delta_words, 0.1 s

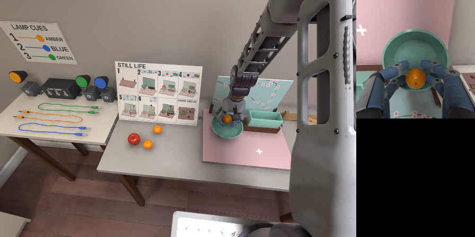R 229 604 487, 0 100 0, -99 0 11, 23, tips 18 -21 145, 18 18 144, -18 28 146, -18 -28 146. Base. Camera 703, 0 77 64, 100 0 0

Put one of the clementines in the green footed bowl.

R down 11 tipaway 0 close 1t500500500i500500499m500491498r500509498 B500500500
